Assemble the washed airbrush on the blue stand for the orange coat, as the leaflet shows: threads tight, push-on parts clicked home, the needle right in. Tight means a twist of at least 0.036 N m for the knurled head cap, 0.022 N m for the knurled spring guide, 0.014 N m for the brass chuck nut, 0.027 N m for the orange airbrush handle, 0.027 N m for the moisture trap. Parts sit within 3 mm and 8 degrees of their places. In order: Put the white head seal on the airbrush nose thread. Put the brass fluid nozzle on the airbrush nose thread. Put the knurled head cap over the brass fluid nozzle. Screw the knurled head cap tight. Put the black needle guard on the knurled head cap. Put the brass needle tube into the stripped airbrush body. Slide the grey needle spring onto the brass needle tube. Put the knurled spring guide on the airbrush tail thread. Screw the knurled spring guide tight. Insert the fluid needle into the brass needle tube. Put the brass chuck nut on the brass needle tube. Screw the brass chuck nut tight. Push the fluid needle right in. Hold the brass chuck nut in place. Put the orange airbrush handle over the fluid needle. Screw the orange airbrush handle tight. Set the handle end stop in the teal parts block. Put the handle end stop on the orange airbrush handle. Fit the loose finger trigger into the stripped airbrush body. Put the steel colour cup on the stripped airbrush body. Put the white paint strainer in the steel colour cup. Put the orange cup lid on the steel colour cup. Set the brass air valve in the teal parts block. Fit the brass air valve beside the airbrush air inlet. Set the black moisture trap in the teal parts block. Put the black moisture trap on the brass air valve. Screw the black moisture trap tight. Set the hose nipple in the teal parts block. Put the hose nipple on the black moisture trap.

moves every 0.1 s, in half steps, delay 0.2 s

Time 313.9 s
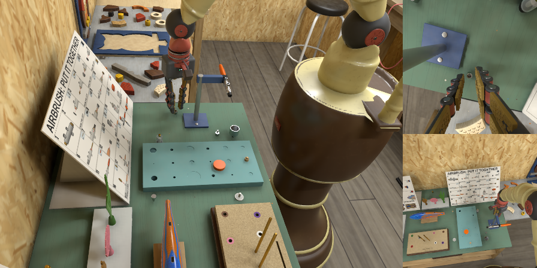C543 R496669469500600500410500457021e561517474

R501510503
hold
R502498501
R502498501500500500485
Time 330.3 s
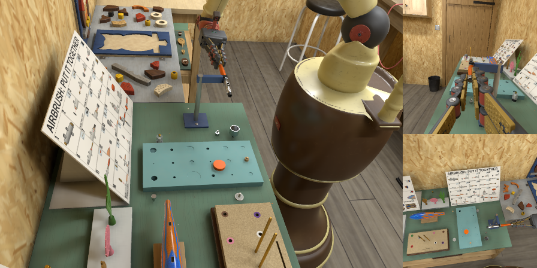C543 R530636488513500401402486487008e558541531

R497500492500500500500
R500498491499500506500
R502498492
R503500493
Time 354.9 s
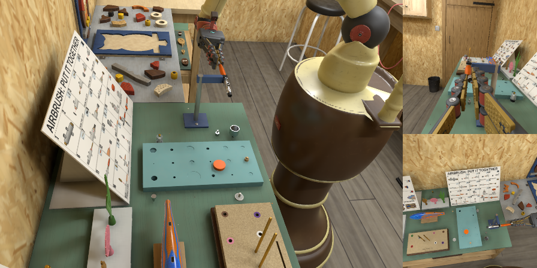C543 R528637488513500401402486487008e557542530

hold
R503500493
hold
hold
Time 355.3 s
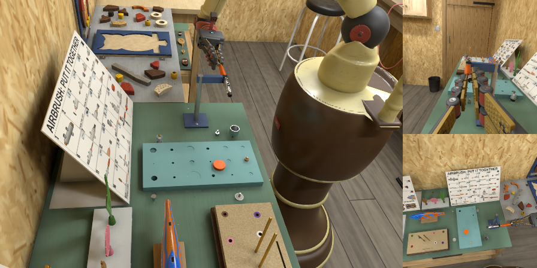C543 R528637488513500401402487487008e557543530

hold
R502498490
R503498488
R504498486
R505498485
R504498482
R504496497
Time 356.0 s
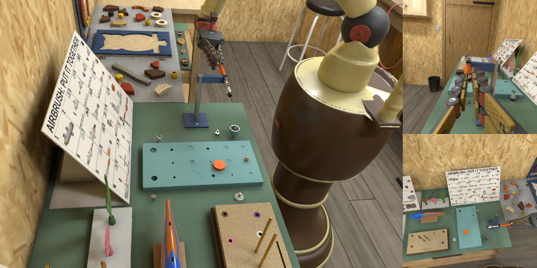C543 R528637488513500401402487487008e557542530

R504498497
hold
hold
hold
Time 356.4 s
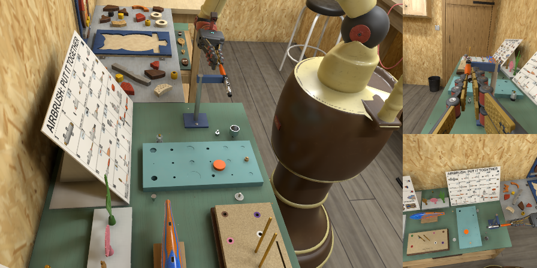C543 R528637488513500401402487487008e557542530

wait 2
R503498495
R503498493499500502500
hold
R501498494
R502498492
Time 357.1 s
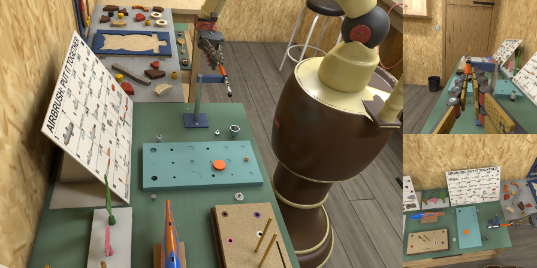C543 R528637488513500401402486487008e557543530

R505498494
hold
hold
R503496493
R506494492
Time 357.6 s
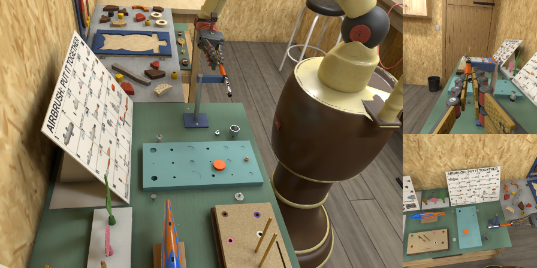C543 R528637488513500401402486487008e557543530

R503494493
R502494492
hold
R499496493
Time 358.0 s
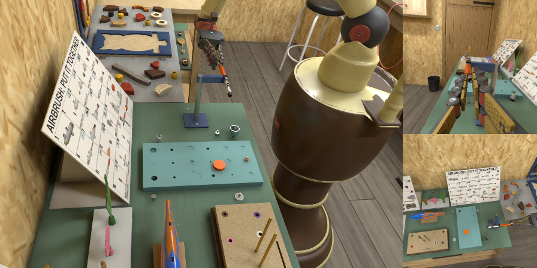C543 R528637488513500401402486487008e557542530

R499498493
hold
R502502492
R501502494
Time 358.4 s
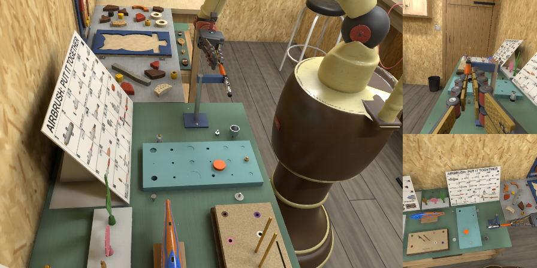C543 R528637488514500401402486487008e557543530

R502502492
R503502493
R507500494
R506496496
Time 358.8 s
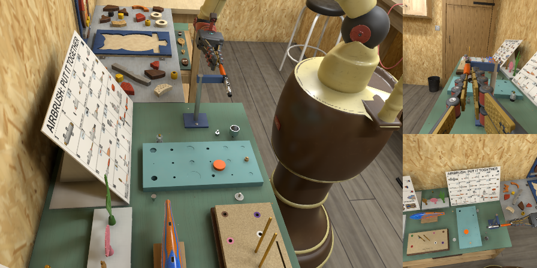C543 R528638487513500401402486487008e556543530

hold
R503496493
hold
R504496491
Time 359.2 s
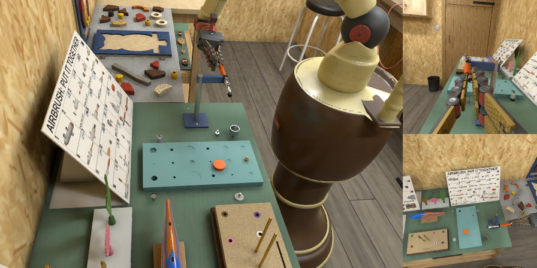C543 R528638487513500401402486487008e557543530

R504496491500502500500
R502498490
hold
hold
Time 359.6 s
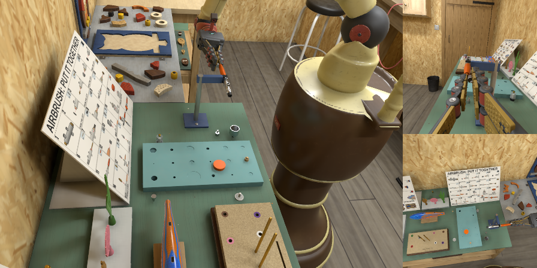C543 R528638487512500401402486488008e557543530

R502498490503500499500
hold
R502498492
R503500493500500500500
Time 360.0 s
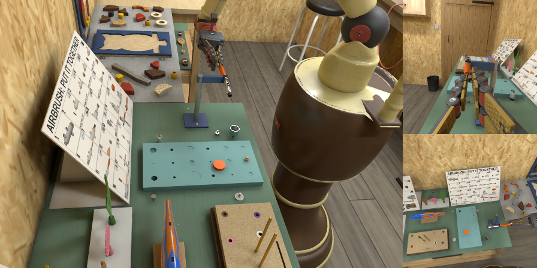C543 R528638487512501401402486488008e557543530

hold
R505498494
hold
R505496494
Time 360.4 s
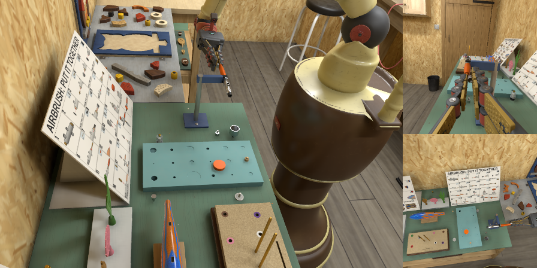C543 R528638487513500401402486487008e557543530

R503494493
hold
hold
R502496492
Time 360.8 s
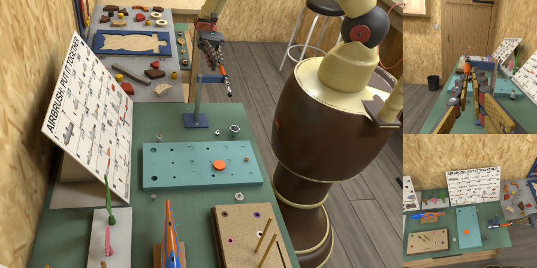C543 R528638487513501401402486487008e557542530

hold
R499498493
hold
R502500492
R503502493
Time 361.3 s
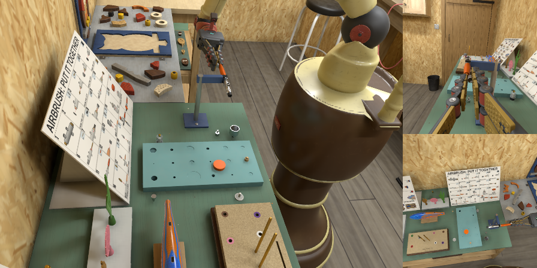C543 R528638487513501401402486487008e557543530

hold
R505502494
R508500493
R510498493
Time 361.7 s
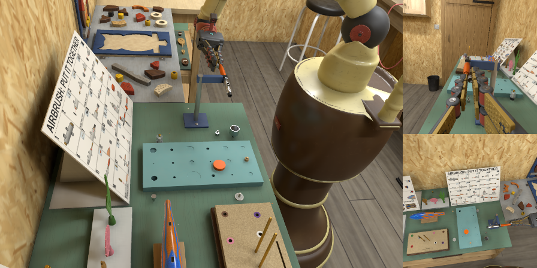C543 R528638487513500401402486487008e557543530

R510494493
hold
R508494493
R505492494
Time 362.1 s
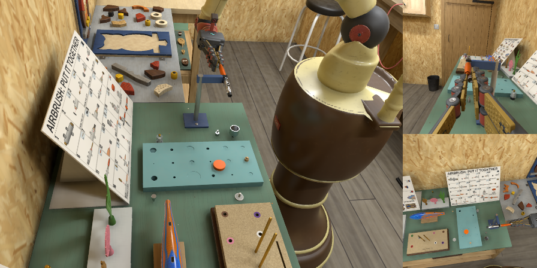C543 R528638488512501401402486488008e557543530

R505490494
R506488492
R505486494
R503488493
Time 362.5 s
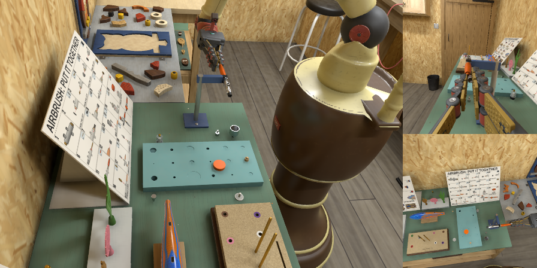C543 R528638487512501401402486488008e557542530

R503494493
R503498493497498501500
R503502493
R502506492497500501500
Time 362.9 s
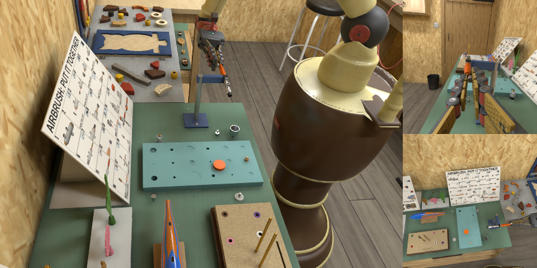C543 R528638487512502401402486488008e558542530

R501506494
hold
R500500491
hold
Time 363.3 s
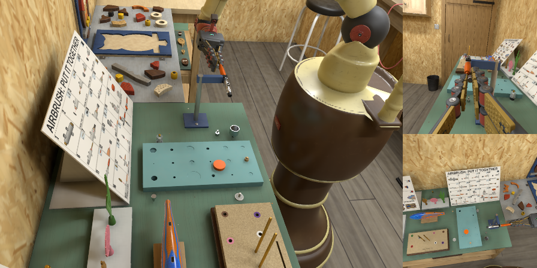C543 R528639488513500401402485488008e557544530

R501498494
R499496493
R499498493
R497498492
hold
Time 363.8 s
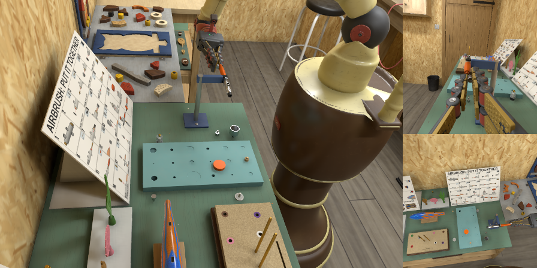C543 R528639487513500401402486487008e556544530

hold
R499498493
hold
R499500493
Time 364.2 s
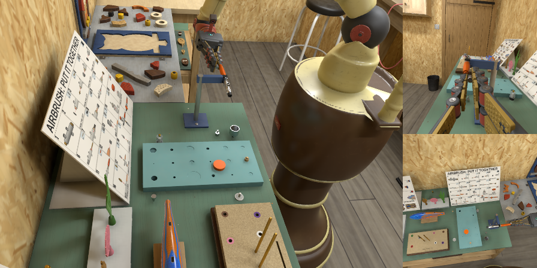C543 R527639487513500401402485487008e556544530

R502502492
R502502492
R503502493
hold
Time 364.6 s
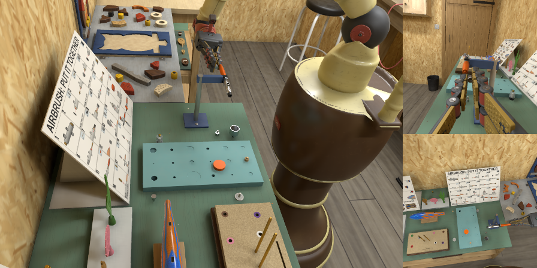C543 R527639487513500401402485487008e556544530

hold
R504496500
R504496495
R502496490
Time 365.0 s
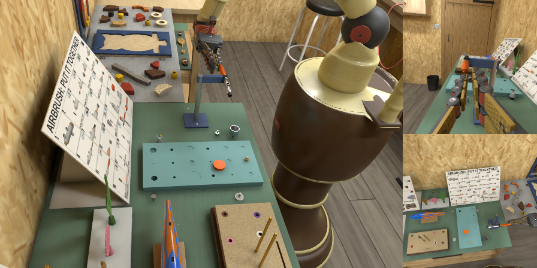C543 R527640486513500401402486487008e556545530

R502496490
R502498490
R503498488
hold
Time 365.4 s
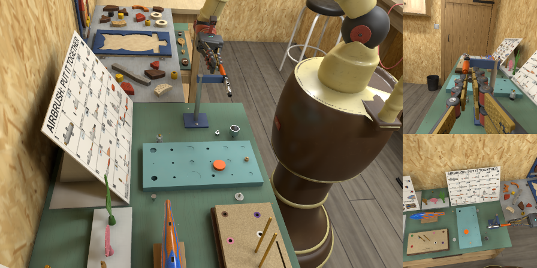C543 R527640486513500401402485487008e556544530

R503498488
R503498488502498501500
hold
R504498491
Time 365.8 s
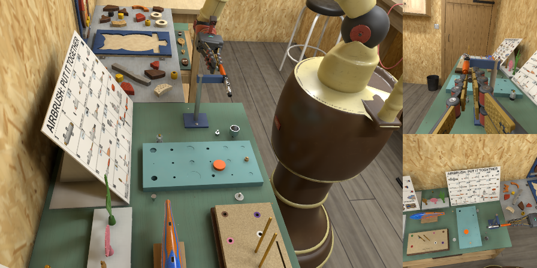C543 R527640486513500401402485487008e556544529

R504498491498500499500
R504496497500500500500
hold
hold
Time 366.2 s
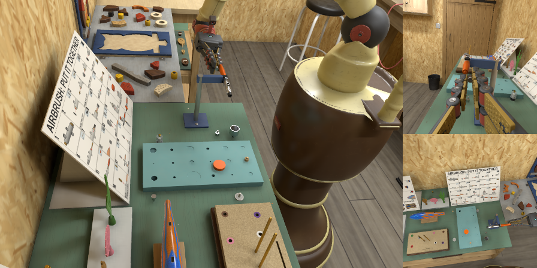C543 R527640486514500401402485486008e555544529

hold
hold
hold
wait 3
R500498513
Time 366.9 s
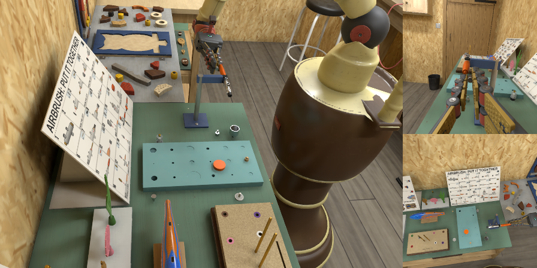C543 R527639486514501401402485486008e555544529

R494496528504500500500
R473496520515502500500
R451494497530502503500
R429494467540502503500
R416492448547504504500
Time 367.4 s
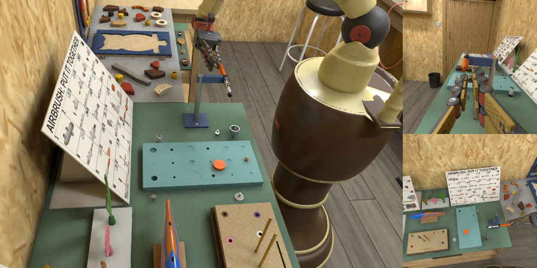C543 R525639490514505401402486486008e556543531

R417492432548504505500
R427492424551504504500
R442496416553506505500
R456498411553506505500
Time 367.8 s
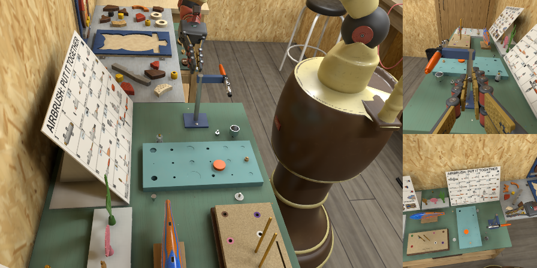C543 R509639481512534407402488483008e557531517

R473504406553506505500
R488510402554506503500
R504516398554506503500
R516522399553506505500
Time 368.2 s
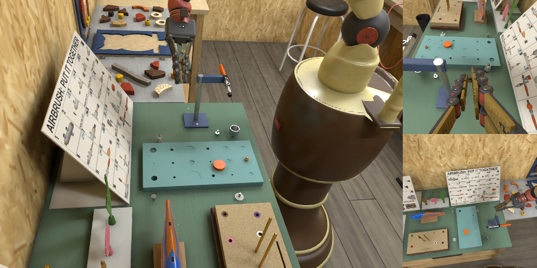C543 R499639463508565425402492482008e563517497

R528528403550504506500
R537534407547504504500
R543540412543504502500
R547546418540504503500
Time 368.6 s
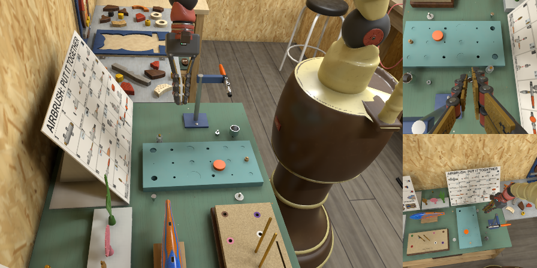C543 R501645442504588453401496484008e571508478

R550550426539504503500
R548550434534504503500
R542550447530504503500
R533548462523504502500
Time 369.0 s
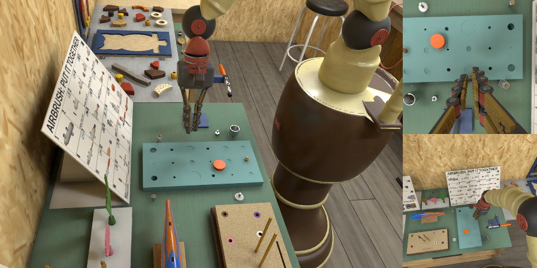C543 R509653427502597478401498485008e575507460

R521544479515502500500
R510538493509502500500
R504522502
hold
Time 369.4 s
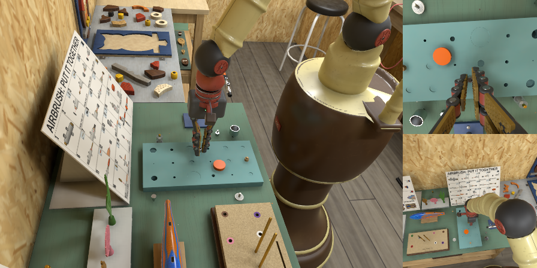C543 R517665416500600499401500487008e573512447

hold
hold
hold
hold
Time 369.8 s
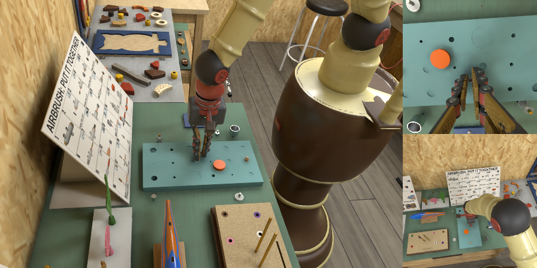C543 R517668416500600500401500488008e572514446

hold
R499496506
hold
hold
hold
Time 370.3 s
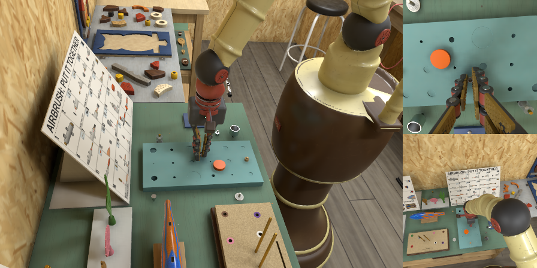C543 R517668416500600500401500487008e572514446

hold
R503498504
R503500504
R503500504
R504500502
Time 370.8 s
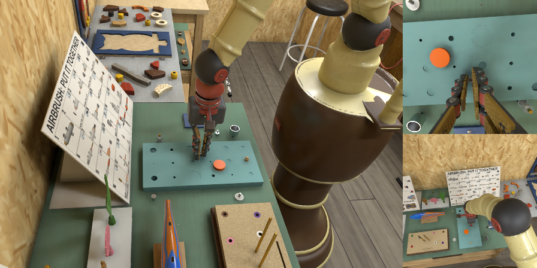C543 R517668416500600500401500487008e572514446

R504500502
R504502502
hold
R501496503
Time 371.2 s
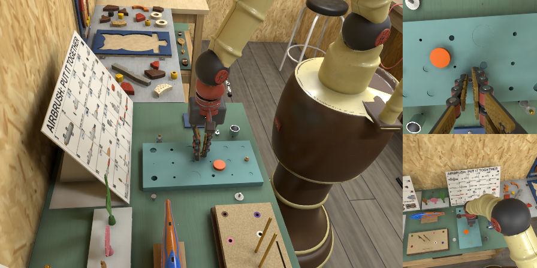C543 R517669416500600500401500488008e571514446

hold
hold
hold
hold
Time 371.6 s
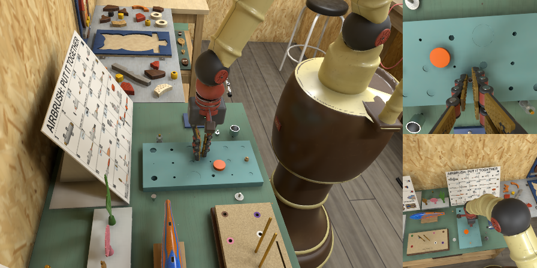C543 R517669416500600500401500487008e571514446

hold
R502498501500500500511
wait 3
R501496503
hold
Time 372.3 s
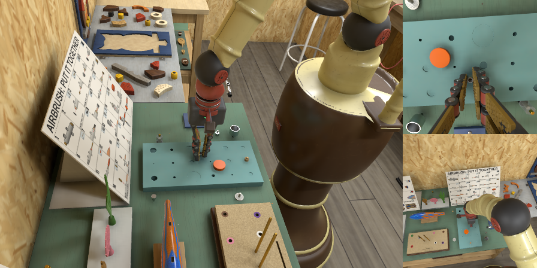C543 R517669416500600500401500488014e571515446

R502494505494498499500
R501494512483500499500
R499492517473500496500
R498494519469500496500
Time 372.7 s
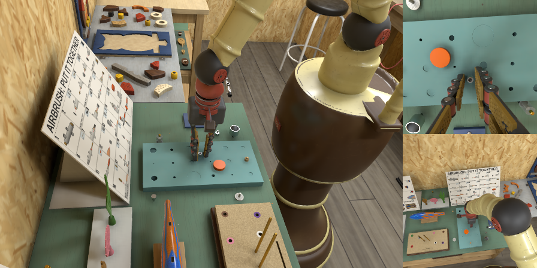C543 R517669417500600498401500487019e571514446

R498494514475500497500
hold
hold
hold
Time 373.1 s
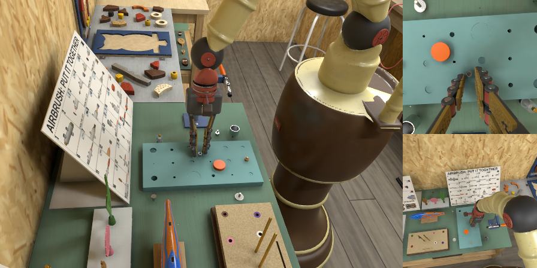C543 R516668420503598480401500487019e570514454

hold
hold
R502496501499500502489
hold
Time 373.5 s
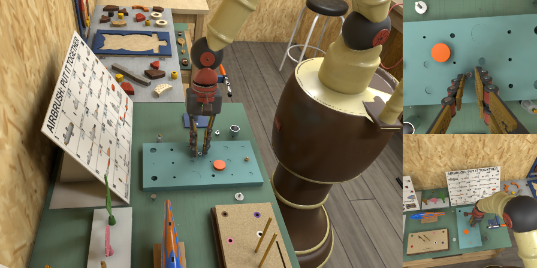C543 R516668419503598480401500487019e570514455

hold
hold
hold
hold
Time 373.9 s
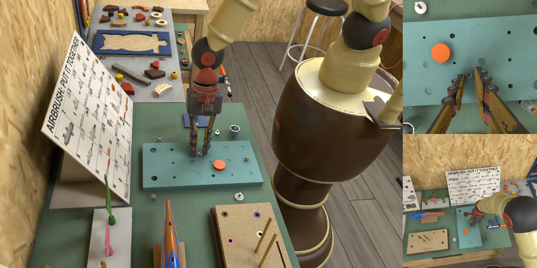C543 R516668419502598480401499487019e570513455

hold
hold
hold
R503496504500500500497
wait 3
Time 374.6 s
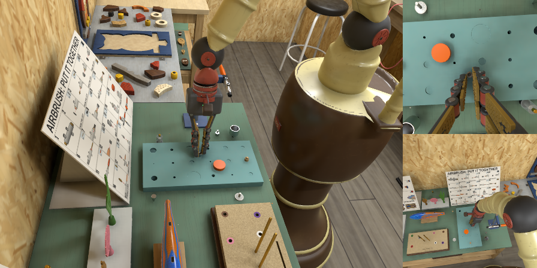C543 R516668419502598480401500487010e570513455

R502498501
hold
hold
R503496499509500500500
R504494497519500502500
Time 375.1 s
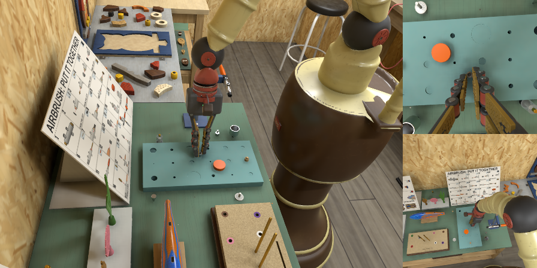C543 R516668419502598480401500487010e570513455

R503494493531500504500
R504494491540500505500
R503494488552498507500
R504494486560498508500
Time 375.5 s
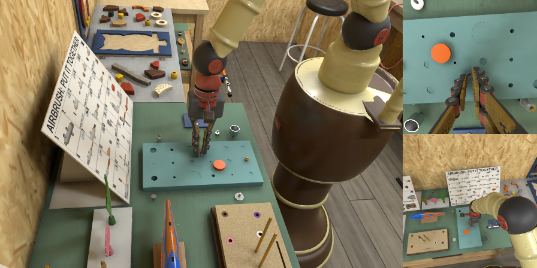C543 R517668418501600495401500487010e571513450

R502494486566500509500
R500496485564500510500
R501496487558500509500
R504498491549500508500
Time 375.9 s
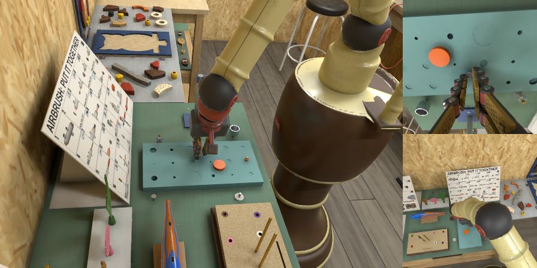C543 R517667415496593535401501487010e572519434

R504498495540500505500
R504498497529500505509
R503496499516500503500
hold
